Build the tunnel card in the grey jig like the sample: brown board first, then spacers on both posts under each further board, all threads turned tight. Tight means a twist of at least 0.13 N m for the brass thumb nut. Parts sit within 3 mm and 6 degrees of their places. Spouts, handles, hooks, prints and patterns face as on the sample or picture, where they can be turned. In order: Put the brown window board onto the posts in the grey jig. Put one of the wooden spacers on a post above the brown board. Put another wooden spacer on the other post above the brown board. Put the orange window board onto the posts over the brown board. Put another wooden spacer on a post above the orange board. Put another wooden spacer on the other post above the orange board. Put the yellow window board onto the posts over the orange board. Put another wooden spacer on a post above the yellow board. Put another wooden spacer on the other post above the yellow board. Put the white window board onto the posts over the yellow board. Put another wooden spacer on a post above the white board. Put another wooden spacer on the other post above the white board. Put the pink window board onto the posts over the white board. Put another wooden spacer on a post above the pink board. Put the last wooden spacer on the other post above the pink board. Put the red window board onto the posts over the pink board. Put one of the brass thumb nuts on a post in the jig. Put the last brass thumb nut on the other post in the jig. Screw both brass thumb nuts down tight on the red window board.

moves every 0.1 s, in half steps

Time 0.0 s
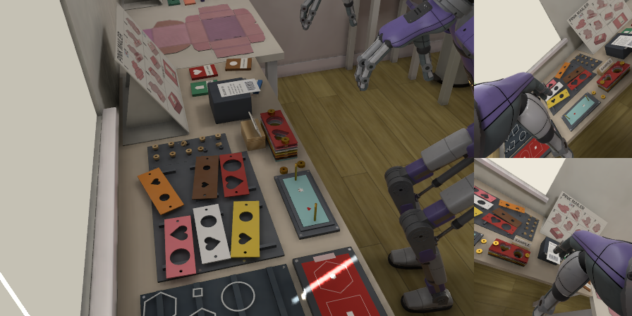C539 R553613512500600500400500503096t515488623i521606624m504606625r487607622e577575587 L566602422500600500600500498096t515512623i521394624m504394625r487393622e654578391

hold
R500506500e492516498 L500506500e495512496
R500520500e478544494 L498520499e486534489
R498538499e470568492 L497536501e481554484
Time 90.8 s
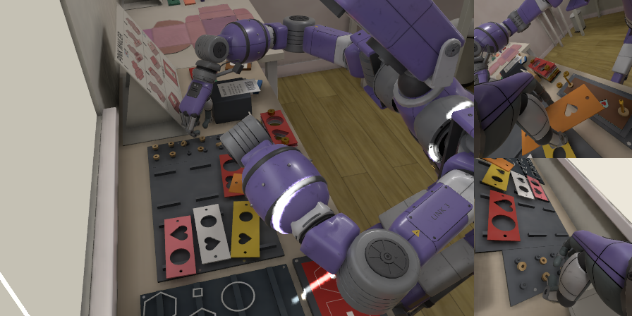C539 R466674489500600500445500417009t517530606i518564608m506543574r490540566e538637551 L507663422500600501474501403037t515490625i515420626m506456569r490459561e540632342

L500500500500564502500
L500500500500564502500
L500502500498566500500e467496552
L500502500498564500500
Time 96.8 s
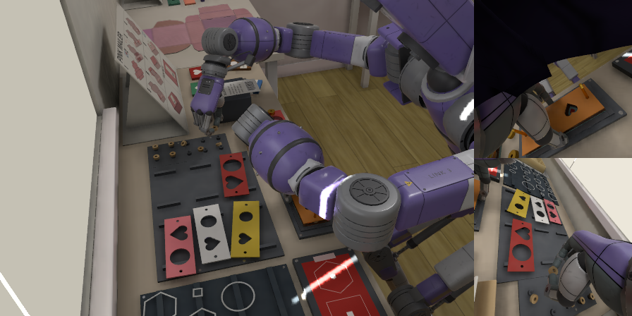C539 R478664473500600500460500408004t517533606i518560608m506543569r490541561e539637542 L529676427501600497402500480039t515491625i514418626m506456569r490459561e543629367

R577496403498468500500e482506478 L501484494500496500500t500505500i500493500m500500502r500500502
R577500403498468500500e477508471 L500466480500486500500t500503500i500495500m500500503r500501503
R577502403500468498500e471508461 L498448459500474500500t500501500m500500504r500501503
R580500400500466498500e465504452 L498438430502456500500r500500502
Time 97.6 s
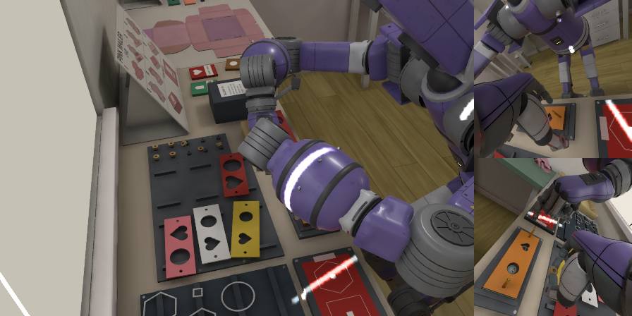C539 R513663430499600500509500400004t517533606i518560608m506543569r490541561e525639521 L528658399501600498432500427046t515495625i514412626m506456574r490460566e563621338

R574502407500468498500 L497496383500426500500
R565504419498472498500 L498500389500426500500
R554512436498478500500 L499502398500424500500
R533514460498486500500 L499500424500426502500
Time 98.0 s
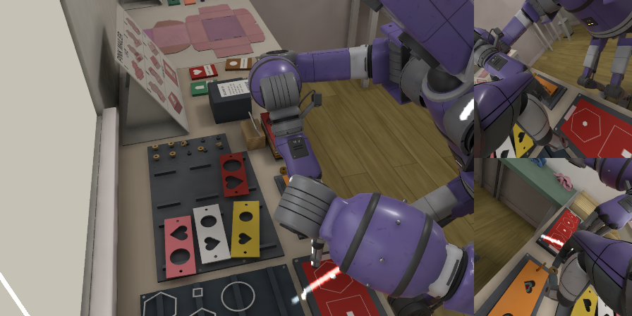C539 R528665412500600500530500405004t517533606i518560608m506543569r490541561e520640504 L528658375501600500482500402046t515495625i514412626m506456574r490460566e585623323

R517514479t501500500i501497498 L498500449500424502500
R506508493500498500500 L499500475500424502500e572500478
R502504498 L500498492500426500500e564496485
L500498500500436500500
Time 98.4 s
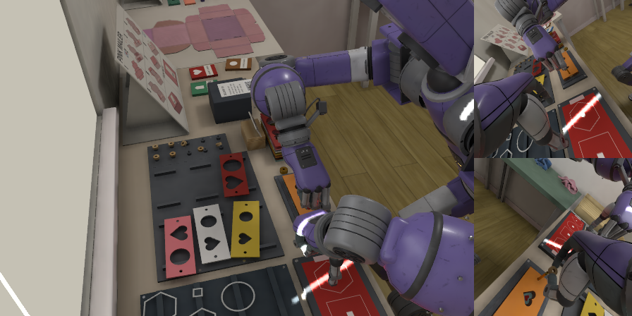C539 R530667409500600500533500406004t518532607i519559608m506543569r490541561e520641501 L528658367500600500539500408046t515495625i514412626m506456574r490460566e601624318

L500500502500452502500
L500500500500468502500
L500500500500484500500
hold
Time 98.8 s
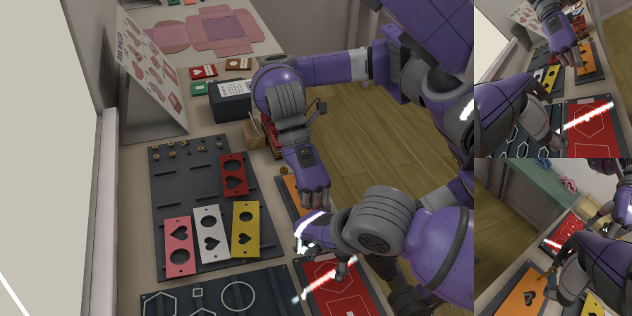C539 R530667409500600500533500406004t518532607i519559608m506543569r490541561e520641501 L527658367500600500562500421046t515495625i514412626m506456574r490460566e606624318

hold
hold
R502500500504500503500
R502500500507500506500
